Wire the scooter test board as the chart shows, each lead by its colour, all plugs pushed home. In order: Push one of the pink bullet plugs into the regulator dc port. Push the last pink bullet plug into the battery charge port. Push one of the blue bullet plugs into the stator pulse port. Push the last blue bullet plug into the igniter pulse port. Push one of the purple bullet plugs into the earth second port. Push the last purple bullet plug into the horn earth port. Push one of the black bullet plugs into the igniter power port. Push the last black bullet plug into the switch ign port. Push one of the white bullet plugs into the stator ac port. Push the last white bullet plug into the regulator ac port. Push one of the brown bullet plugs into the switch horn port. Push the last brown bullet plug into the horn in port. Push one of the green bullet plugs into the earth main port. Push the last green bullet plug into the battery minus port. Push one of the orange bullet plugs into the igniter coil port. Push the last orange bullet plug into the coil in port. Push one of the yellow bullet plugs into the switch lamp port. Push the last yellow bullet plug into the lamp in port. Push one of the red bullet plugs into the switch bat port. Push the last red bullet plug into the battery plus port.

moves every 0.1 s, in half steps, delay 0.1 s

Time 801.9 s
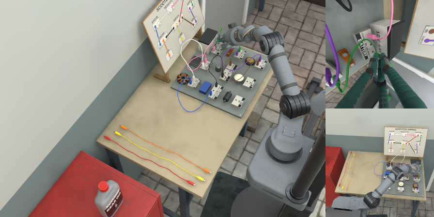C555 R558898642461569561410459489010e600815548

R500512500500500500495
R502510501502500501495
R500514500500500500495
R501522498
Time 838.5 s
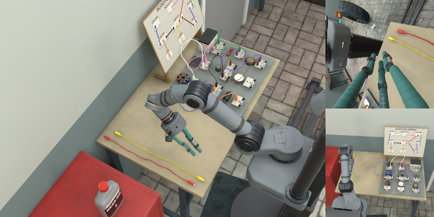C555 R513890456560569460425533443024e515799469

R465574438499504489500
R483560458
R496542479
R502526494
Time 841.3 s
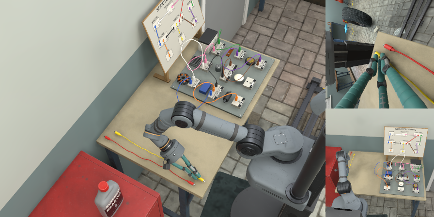C555 R514914439564564458426538445010e501820460

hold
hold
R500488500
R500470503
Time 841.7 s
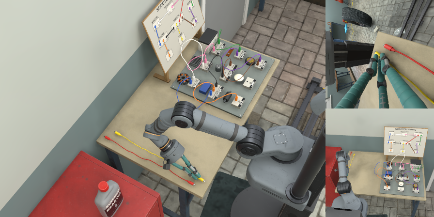C555 R514914439565564458426539445009e501820460

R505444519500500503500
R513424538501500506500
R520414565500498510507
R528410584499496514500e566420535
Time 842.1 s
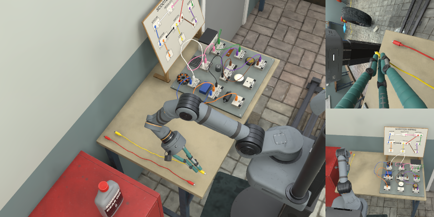C555 R516900444562567459424535445010e506809462

R531414592499496520500
R531422592501496527500
R533428593503494531500
R532434595504494534500
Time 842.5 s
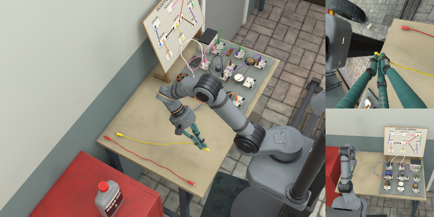C555 R522884462550577460421523444009e524790469

R532444598505492535500
R534452602505492535500
R535462603506492533500
R536470606508492535500
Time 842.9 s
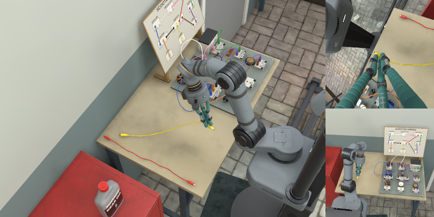C555 R530870486526590466420500440009e545778473

R534480607510492536500
R536488608511492534500
R535496610512492536500
R535500610512490536500
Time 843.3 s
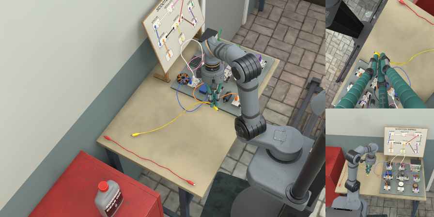C555 R538866509502596473426484434009e560774478

R536502608515490535500
R536502611516492534500
R536502611518492535500
R535504610518492535500e542512562
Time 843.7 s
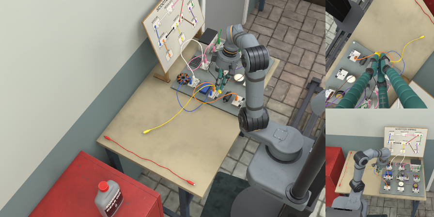C555 R546867533478596482437473427009e569774490

R535504610519494533500
R533506609521494532500
R533510612522494533500
R533516612521494532500
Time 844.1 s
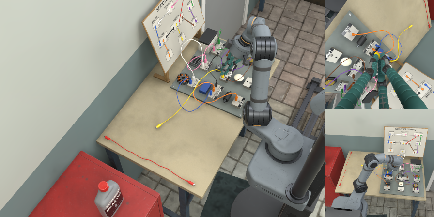C555 R553868557456589493449469420009e580778506

R533528612519496528500
R530546609517498524500
R523572590515498517500
R517592565511500512500
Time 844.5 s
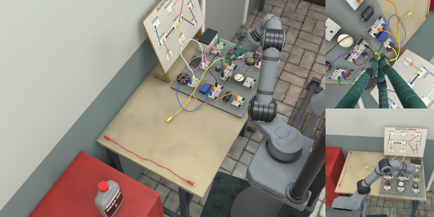C555 R561876581439579501459470414009e594789526

R507582536508502506500
R500562513
R497540500
R496526499
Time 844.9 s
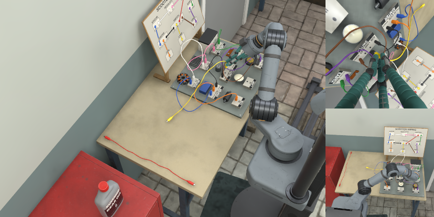C555 R563892588436576504460472413009e599801538

R496514499
hold
hold
hold
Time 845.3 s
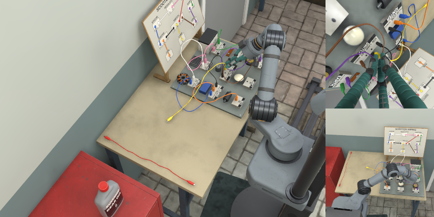C555 R563894588436577505460472413009e599802539

hold
hold
hold
hold
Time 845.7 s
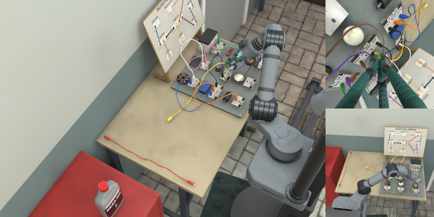C555 R563894588436577504460472413009e599802539

hold
hold
hold
hold
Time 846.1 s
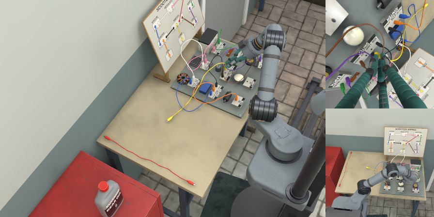C555 R563894588436577504460472413009e599802539

R502506501497500503500
R504510501497500507500
R504514501494500511500
R504516501493500512500
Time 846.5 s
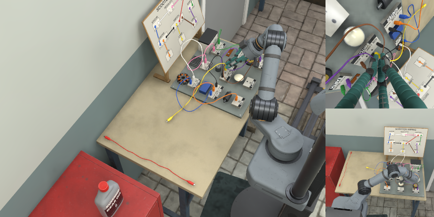C555 R563896588433575503461469413009e600804540

R503516500
R500514500
R500510500
R500510500498500499490
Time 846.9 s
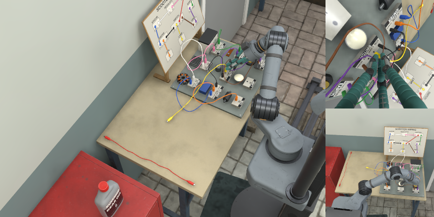C555 R564899588430572501463465414009e603808543

R500512500
R500514500
R502518501
R502524501
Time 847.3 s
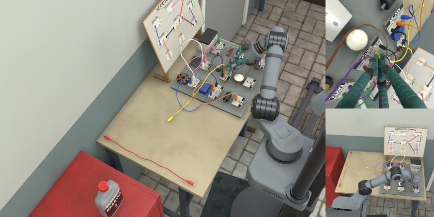C555 R563901588430571500463464414009e603810544

R502526501
R500526500
R501520498
R501518498
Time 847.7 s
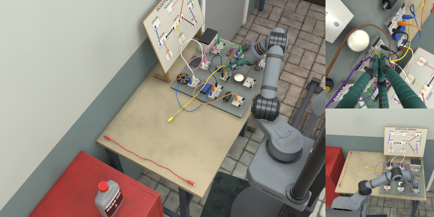C555 R564902588429570501463464414008e604812545

R501510498
R498502499
R498500499
hold
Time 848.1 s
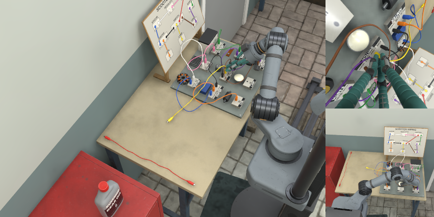C555 R563902588430572500463464414008e604811545

R501500498500500500500
hold
hold
R501500498500500500511
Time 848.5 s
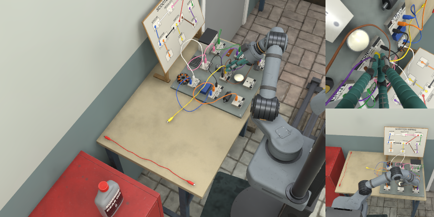C555 R563902588430572501463464414008e603811544

hold
R500500500
hold
hold
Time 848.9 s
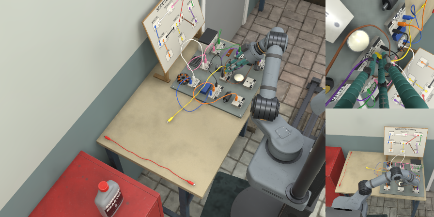C555 R564902588430572501463464414019e603811544

hold
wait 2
R510490500
R521474499
R525442494497502500500
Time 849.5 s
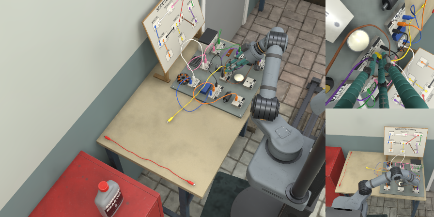C555 R564902588430572500463464414019e604810544

R518412487493504499505
R496392479480512499500
R469390468464520500500
R445414453451530497500
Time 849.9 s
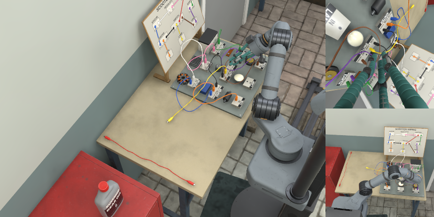C555 R568884585431572500458459419019e605799538

R428440442443536495500
R419464435438538494500
R417478434438538491500
R418488436438540488500
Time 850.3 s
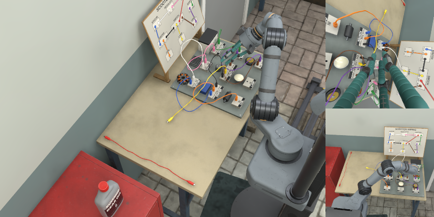C555 R556870576432573491441438449023e594791530

R419492435439540487500
R419494435440540482500
R418496436441538481500
R416498438442538479500
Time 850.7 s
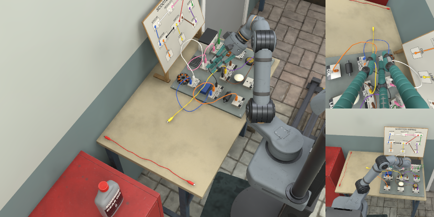C555 R538868561434572478426433501024e582788524

R418500439442540476500
R418506439442540474500
R420514440443538472500
R421526444444538470500
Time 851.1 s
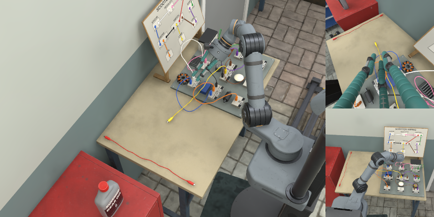C555 R518868546439570463425462554024e570789521

R428542450447538467500
R440566460449536467500
R453586470452536467500
R464604478460532470500
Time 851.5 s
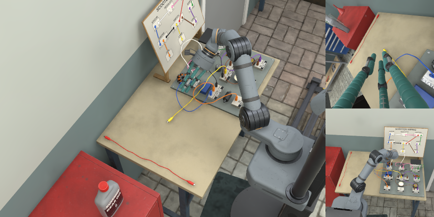C555 R502877535444567452440507580024e558797523

R473612483469524475500
R477598484481514485500
R482574488495508493500
R489548488501504498500
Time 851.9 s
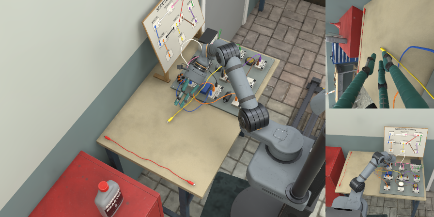C555 R495900530447564444459538583024e550813531

R493528492
R497514497
hold
hold
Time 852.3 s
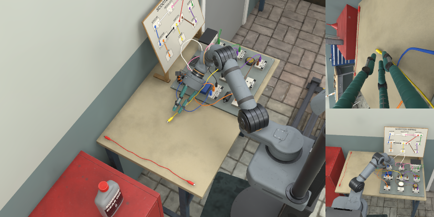C555 R493907528446564445460538583024e548817531

hold
hold
R490504490
R482510481498502499500
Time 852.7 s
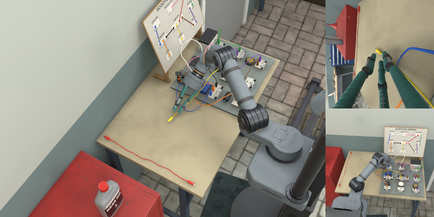C555 R493907528446564445460538584024e548817531

R479518475
R480522477501502498500
R485520483
R492514491
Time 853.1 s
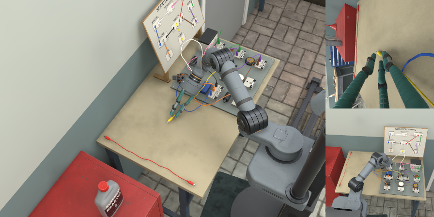C555 R489911524446565446461539584024e544818529

R497510497
R500506500500500500497
R500506500
R500508500500500500497
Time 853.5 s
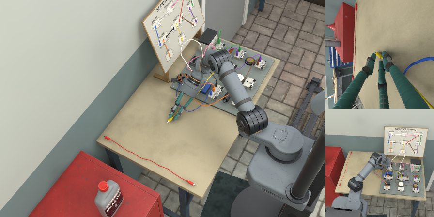C555 R488913522446565446462539584023e543820528

hold
hold
R498506499500500500490
R498508499500500500490
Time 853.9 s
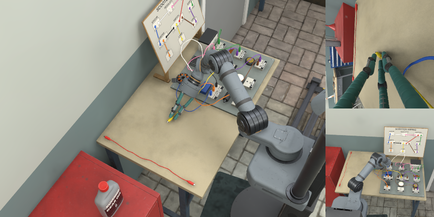C555 R488913523446564446462539584020e543820529

R497506500500500500491
hold
hold
hold
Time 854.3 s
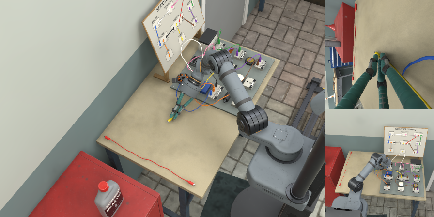C555 R488914523446564446462539584009e543821529

R498488499
R500468500e504478483
R507436513503498503500
R515412530509494505500
